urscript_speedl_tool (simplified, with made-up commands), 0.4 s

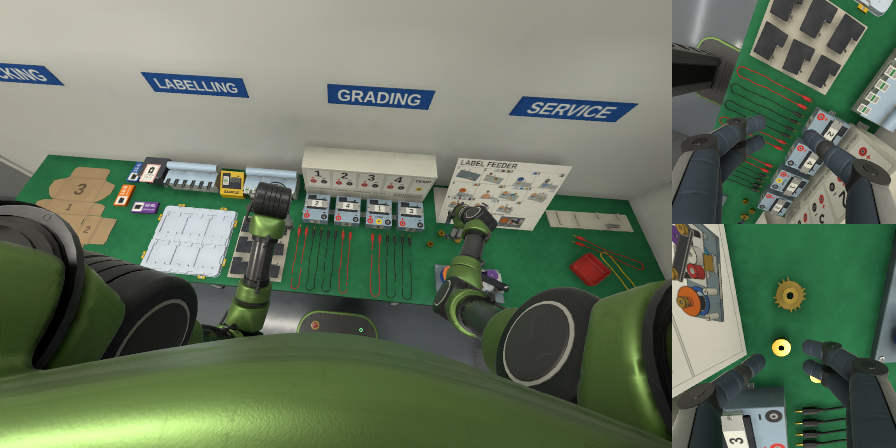R 470 939 414, 1 100 -1, -6 -1 -100, 38, tips 0 -28 145, 12 27 146, -12 27 146. L -161 700 347, 0 100 0, -28 0 96, 38, tips 0 28 145, 12 -27 147, -12 -27 147. Base. Camera 1010, 0 91 42, 100 0 0

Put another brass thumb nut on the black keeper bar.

right: speedl(in_tool([-0.011, -0.004, 0.039, 0.01, 0.00, -0.03]), a=5)
right: rq_move(179)
right: set_thumb([0.000, 0.000, 0.000])
right: set_index([0.000, 0.000, 0.000])
right: set_middle([0.000, 0.000, 0.000])
left: speedl(in_tool([0.000, 0.000, 0.000, 0.00, 0.00, 0.00]), a=5)
left: rq_move(177)
left: set_thumb([0.000, 0.000, 0.000])
left: set_index([0.000, 0.000, 0.000])
left: set_middle([0.000, 0.000, 0.000])
set_base([0.000, 0.000, 0.000])
